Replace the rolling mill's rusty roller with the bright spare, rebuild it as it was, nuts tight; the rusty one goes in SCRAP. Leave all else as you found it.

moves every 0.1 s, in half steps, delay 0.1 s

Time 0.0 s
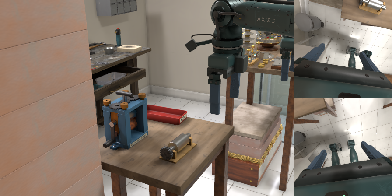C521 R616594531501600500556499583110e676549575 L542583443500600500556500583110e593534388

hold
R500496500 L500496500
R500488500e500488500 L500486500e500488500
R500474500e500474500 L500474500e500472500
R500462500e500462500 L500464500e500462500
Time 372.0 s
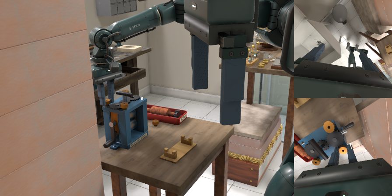C521 R462607517501600500421501439024e529534544 L517544348500600500488500599110e591494339

R494498499500608502500
R496498499500608502500
R496498499500608502500
R496498499500610502500e499488496
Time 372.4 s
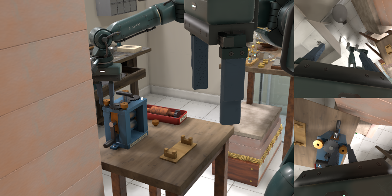C521 R461607517501600500401501517024e529534544 L517544348500600500488500599110e591494339

R498498500500600502500
R498498500500562500500
R498498500500520500500
hold
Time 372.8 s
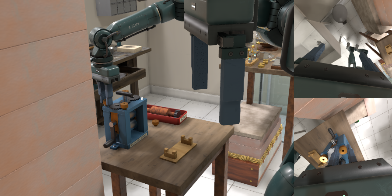C521 R461607517500600500434500575024e529532543 L517544348500600500488500599110e591494339

hold
R500498500500500500510
R500498500500500500509
hold
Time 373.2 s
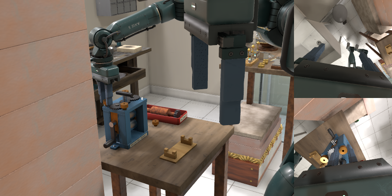C521 R461606517500600500435500576030e529532543 L517544348500600500488500599110e591494339

R500502500
R500502500500478500500
R500500500500438500500
R500500500500410502500
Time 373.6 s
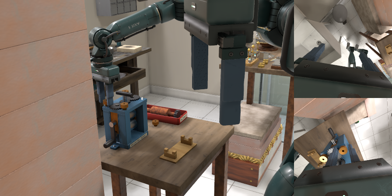C521 R461606517500600500425500567033e529532543 L517544348500600500488500599110e591494339

R500500500500404502500
R500500500502402500500
R500502502502402500500
R500502500500402500500
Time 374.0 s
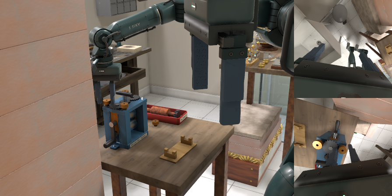C521 R461606517500600500400500499033e529534544 L517544348500600500488500599110e591494339

R502500500500404500500
R500498500500402502500e503498505
R500500500500402502500
R500500500502402500500
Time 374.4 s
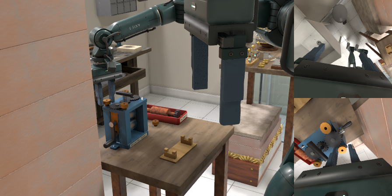C521 R461606517500600499427499431033e529535545 L517544348500600500488500599110e591494339

R500500500502404500500
R500500500500402500500
R500500500500402500500
R500500500500426500500
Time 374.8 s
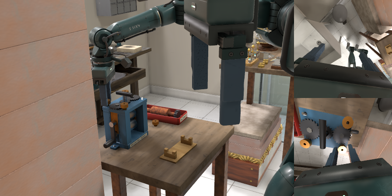C521 R461606517500600500484500401033e529536545 L517544348500600500488500599110e591494339

R500500500500466500500
hold
hold
R500500500500500500467
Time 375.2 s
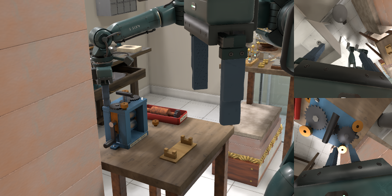C521 R461606517500600500518500402033e529537545 L517544348500600500488500599110e591494339

hold
hold
hold
R500500498500506500500
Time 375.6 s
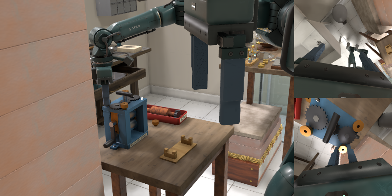C521 R461606517500600500518500402024e529537545 L517544348500600500488500599110e591494339

R500500498500542500500
R500500498500580500500
R500500498500596500500e500492498
R501500496498600500500
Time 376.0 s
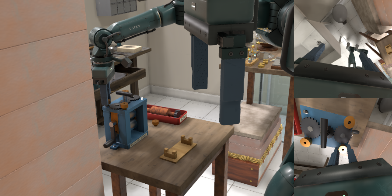C521 R461606518500600500478500402024e529536545 L517544348500600500488500599110e591494339

R501500496498602500500
R499500496498600500500
R499500496498600500500
R499500494498600500500e501490496
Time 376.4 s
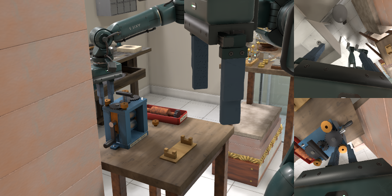C521 R461606518500600500422500437024e529535545 L517544348500600500488500599110e591494339

R499500494498600500500
R497500493498600500500
R497500493498598500500
R497500493498600500500
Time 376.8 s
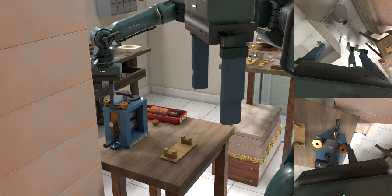C521 R461607518500600501402500518024e529533544 L517544348500600500488500599110e591494339

R497500493498602502500
R495500493498594502500
R495500495498560502500
R497500495498524502500
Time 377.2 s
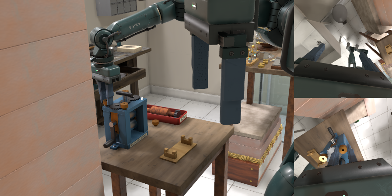C521 R461607517500600501434500576025e529532544 L517544348500600500488500599110e591494339

R496500497
hold
hold
R498500498498502500513
hold
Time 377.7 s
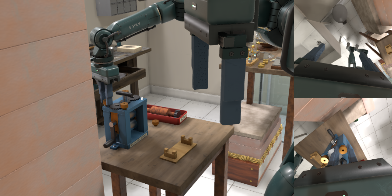C521 R461607517500600500438500579025e529532544 L517544348500600500488500599110e591494339

hold
R498500500500502500500
R500496500
R502474502500498500500
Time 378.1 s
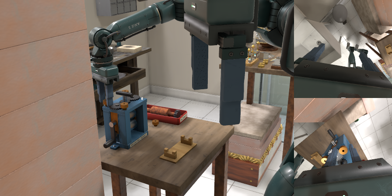C521 R461606517500600500439500579038e529533543 L517544348500600500488500599110e591494339

R507450507500494500500e510466512
R527446520500490500500
R549456537500488500500
R565478552500488500500
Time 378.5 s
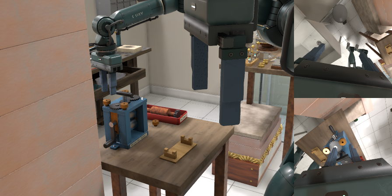C521 R465597520500600500435500576038e532526547 L517544347500600500488500599110e591494339

R574498559500488500500
R578514562500488498500
R576524561500488498500
R569540554500488500500
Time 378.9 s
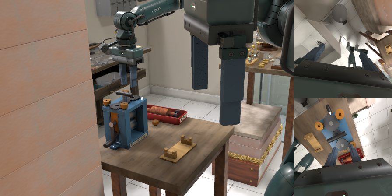C521 R480596532500600500429500570038e545524565 L517544348500600500488500599110e591494339

R562560549500488500500e553538550
R547574539500488498500
R538588532502486498500
R531592525502486500500e514544514
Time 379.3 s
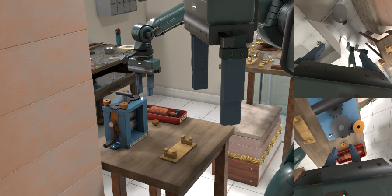C521 R494611543500600500421500562038e557531576 L517544348500600500488500599110e591494339

R531592525500488500500e511540510
R527580524500490500500
R520560517500492500500
R511532508
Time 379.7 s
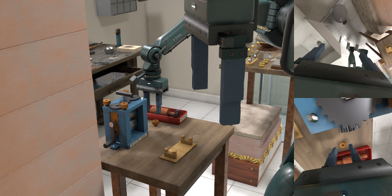C521 R500630548500600500416500554038e559539578 L517544348500600500488500599110e591494339

R504510503
hold
hold
R500518500
R500536500e493520495 Le498500500
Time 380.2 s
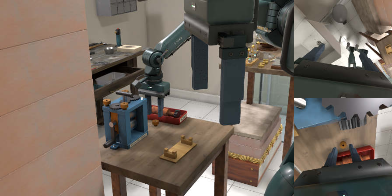C521 R501633549500600500416500554038e559540578 L517544348500600500488500599110e591494339

R500540502e495526495
R500536500e489516492
R500522500
hold
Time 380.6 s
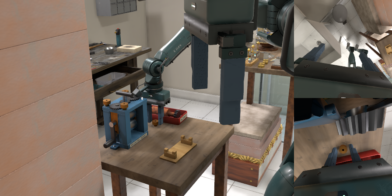C521 R501641549500600500416500554038e557544577 L517544348500600500488500599110e591494339

hold
hold
R500500500500500500462
hold
hold
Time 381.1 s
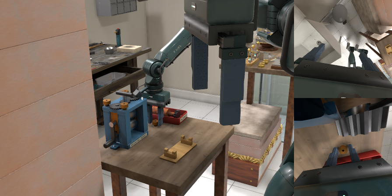C521 R501642549500600500416500554030e557544577 L517544348500600500488500599110e591494339

hold
hold
hold
R500484500
R500458500
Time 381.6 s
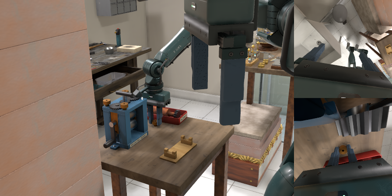C521 R501642549500600500416500554025e557544577 L517544348500600500488500599110e591494339

R498436498
R499424496
R497430493500480500500
R497450493500448500500
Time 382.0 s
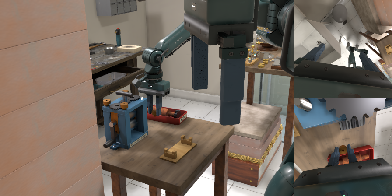C521 R501631549500600500416500554025e561541579 L517544348500600500488500599110e591494339

R497466493500420500500
R497474495500402500500
R497474495500394500500e500490498
R495472493502392500500e496486497
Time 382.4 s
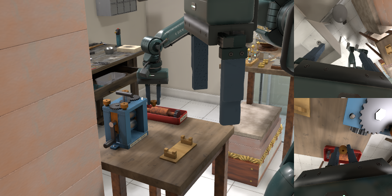C521 R500620547500600500400500501025e563539580 L517544348500600500488500599110e591494339

R495472491502394500500
R495476489500394500500
R495474489500392500500
R495474491500392500500
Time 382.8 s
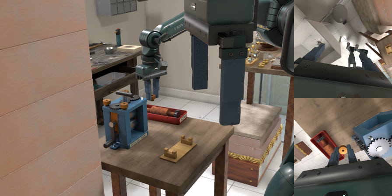C521 R499614546500600500425500434025e563537580 L517544347500600500488500599110e591494339

R493474491500392500500e493490495
R493476489500394500500e493486495
R493474489500394500500
R495474489500392500500
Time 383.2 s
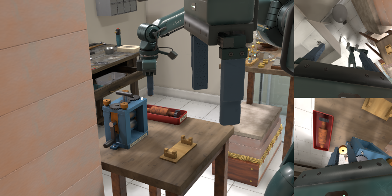C521 R498608543500600500507500400025e562535579 L517544348500600500488500599110e591494339

R493476489500392500500
R492478487500394500500
R490480484500392500500
R490482482500392502500e485488490
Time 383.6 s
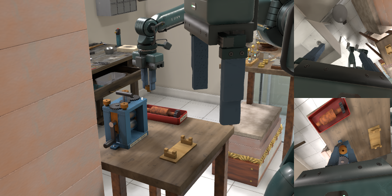C521 R496603541500600500578500437025e560535579 L517544348500600500488500599110e591494339

R489484480500392500500
R489484478502392500500
R489486478500392500500
R487488478500392500500
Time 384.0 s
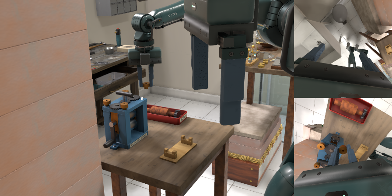C521 R494599536500600500599500516025e557533576 L517544348500600500488500599110e591494339

R487492478500394500500e484494488
R487496478500394500500e482490485
R489504480500392502500
R492516487500392502500
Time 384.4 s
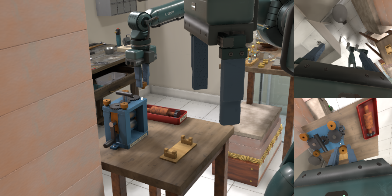C521 R492597532500600500564500577025e553532573 L517544348500600500488500599110e591494339

R495524493500392500500
R498526498500394500500
R500520500500416500500
R500510500502460500500
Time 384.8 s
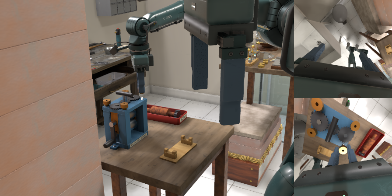C521 R490602529500600500477500597025e551534572 L517544348500600500488500599110e591494339

hold
R500500500500498500500
hold
hold
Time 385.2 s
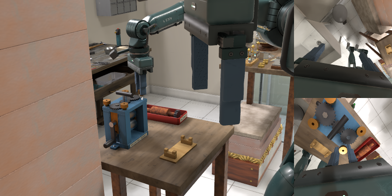C521 R490603529500600500459500591025e551535572 L517544347500600500488500599110e591494339

hold
R502500500
R502502500
R502506500
R500508500
R500510500e498494498
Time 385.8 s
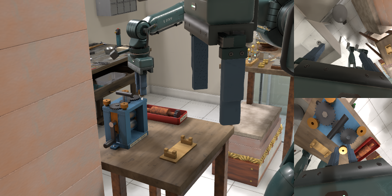C521 R490604530500600500459500591025e551535572 L517544348500600500488500599110e591494339

R500510500
R500504500
R500502500
hold
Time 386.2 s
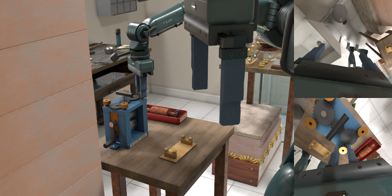C521 R490606530500600500459500591025e551534572 L517544347500600500488500599110e591495339

hold
R500500500500544500500
R500500500500590500500
R500500500500608500500
R500500500500608500500
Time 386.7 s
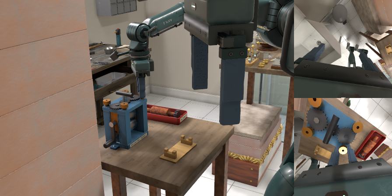C521 R490606530500600500492500600025e551535572 L517544348500600500488500599110e591495339

R500500500500608500500e500496500
R500500498500608500500
R500500498500606500500
R500500498500606500500e502494500
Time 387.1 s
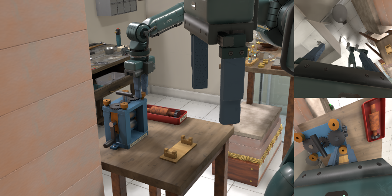C521 R490606530500600501568499573025e551534572 L517544348500600500488500599110e591494339

R500500498500606500500
R498500498500608500500
R498500498500608500500
R498500498500610502500
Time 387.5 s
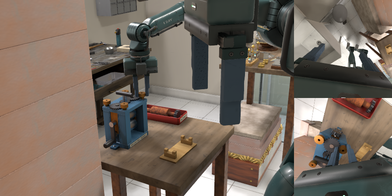C521 R490606530500600501600500501025e551534572 L517544348500600500488500599110e591494339

R496500497500610502500e500496500
R496500497498608502500
R496500497500606502500
R496500497500608502500e498494498
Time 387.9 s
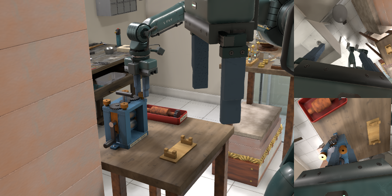C521 R491606530501600500568500426025e551534572 L517544348500600500488500599110e591494339

R496498497500608502500
R496498499500608502500
R494498499500608502500
R494498499500608502500e498494498
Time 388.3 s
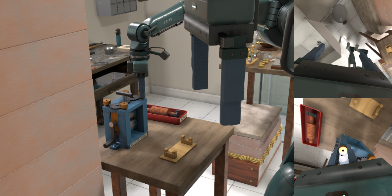C521 R491606530501600500502500400025e551533572 L517544348500600500488500599110e591494339

R496498499500608502500
R496498499500608502500
R496498501500608502500
R496498501500608500500e498494498
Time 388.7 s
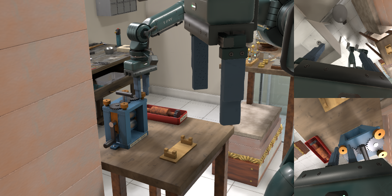C521 R491606529501600500421501438025e550533571 L517544348500600500488500599110e591494339

R496498501500608500500
R496498501500608502500
R498498502500608500500
R498498502500602500500
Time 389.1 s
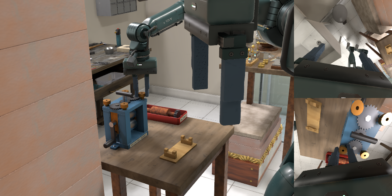C521 R490606529500600500401500515025e550532571 L517544348500600500488500599110e591494339

R498498502500562500500e502492500
R498498502500520500500
hold
hold
